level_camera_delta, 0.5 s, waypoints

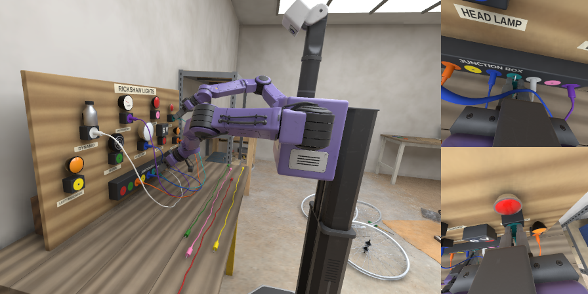R -239 113 1204, -74 65 16, 21 0 98, 12. L -275 352 964, -74 66 15, 20 0 98, 12. Base. Camera 435, 1 22 97, 100 -6 0

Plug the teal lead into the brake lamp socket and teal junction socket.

R502500500500500502488 L498499498501500503488 B501500501
